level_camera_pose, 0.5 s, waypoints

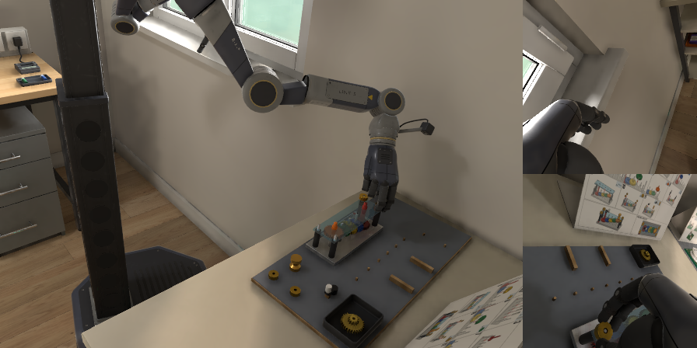R 331 584 848, 0 100 0, -9 0 -100, 13, tips 13 32 124, 24 62 125, 6 60 125, -10 43 56, -22 42 51. L -107 418 1399, -17 98 -1, -98 -17 -7, 96, tips 15 12 123, 21 -106 124, 4 -106 125, -13 -107 122, -28 -104 102. Base. Camera 671, 4 53 85, 100 -8 0
R583646462500600500491500400013t500500500i500500500m500500500r500500500l500500500 L473605600483598499402483493096t500500500i500500500m500500500r500500500l500500500 B500500500

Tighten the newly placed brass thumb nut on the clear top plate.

R583646462500600500537500407021t499496500i500504500m500504500
